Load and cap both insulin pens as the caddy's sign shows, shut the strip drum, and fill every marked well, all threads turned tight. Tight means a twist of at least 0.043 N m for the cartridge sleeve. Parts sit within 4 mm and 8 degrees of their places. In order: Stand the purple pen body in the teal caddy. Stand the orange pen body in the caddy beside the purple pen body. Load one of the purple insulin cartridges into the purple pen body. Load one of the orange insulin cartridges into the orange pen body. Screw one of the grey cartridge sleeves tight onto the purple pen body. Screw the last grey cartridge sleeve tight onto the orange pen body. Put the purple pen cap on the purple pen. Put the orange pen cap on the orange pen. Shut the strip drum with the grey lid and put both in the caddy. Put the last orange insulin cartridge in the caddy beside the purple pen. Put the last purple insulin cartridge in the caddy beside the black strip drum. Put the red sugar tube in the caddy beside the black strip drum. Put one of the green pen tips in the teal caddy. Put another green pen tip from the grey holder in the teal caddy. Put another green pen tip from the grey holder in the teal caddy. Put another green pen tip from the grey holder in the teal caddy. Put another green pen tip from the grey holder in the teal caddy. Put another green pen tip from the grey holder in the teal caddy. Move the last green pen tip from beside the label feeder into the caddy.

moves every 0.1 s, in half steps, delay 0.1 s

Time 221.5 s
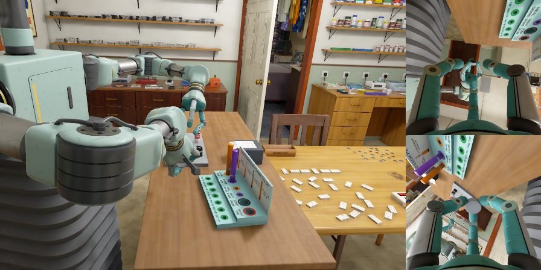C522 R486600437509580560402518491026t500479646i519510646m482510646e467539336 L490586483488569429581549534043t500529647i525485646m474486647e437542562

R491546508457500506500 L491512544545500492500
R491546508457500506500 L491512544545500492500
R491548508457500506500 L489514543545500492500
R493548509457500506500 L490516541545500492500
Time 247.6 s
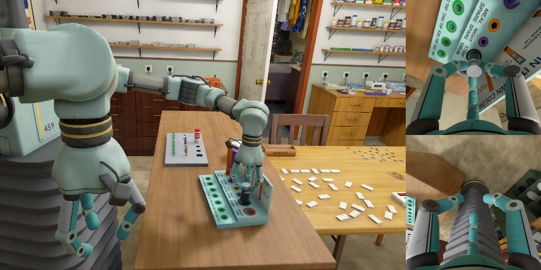C522 R464571330500600500401500485042t500471647i526515647m475515646e407509289 L540620447500600500530500596025t500522646i517491646m483489646e489555497

hold
hold
L498498503
L498498506t500490496i486506493
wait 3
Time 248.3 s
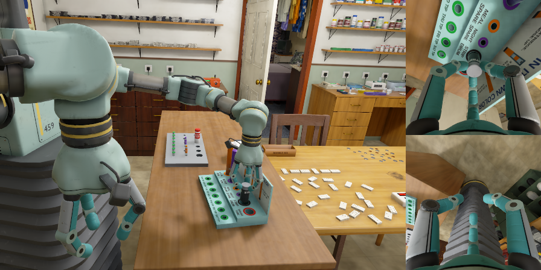C522 R464571330500600500401500485042t500471647i526515647m475515646e407509289 L539621447500600500529500596025t500522646i517491646m483489646e489555497

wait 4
L498502499501500498500
L497506498
L497510498
L497512500
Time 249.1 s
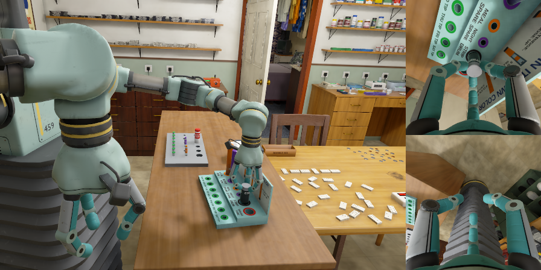C522 R464571330500600500401500485042t500471647i526515647m475515646e407509289 L539622447501600500529499596025t500522646i517491646m483489646e489556496

L499512502498500499500
L498512503
L498510503
L496510502
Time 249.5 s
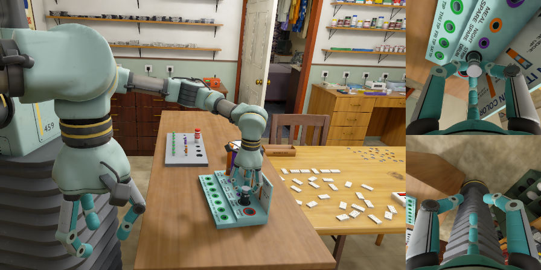C522 R464571330500600500401500485042t500471647i526515647m475515646e407509289 L540624447501600500529500596025t500522646i517491646m483489646e489557497

L496512502
L497512500
L498512503
L499512502
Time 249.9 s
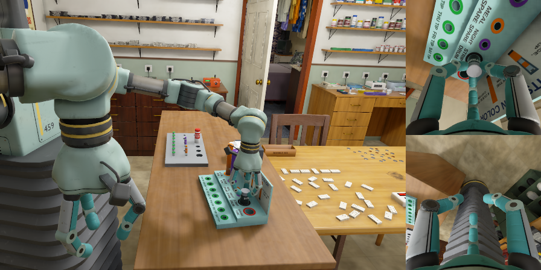C522 R464571330500600500401500485042t500471647i526515647m475515646e407509289 L539627447501600500529500596025t500522646i517491646m483489646e488559496

L498512503
L496512502
L498510503
hold
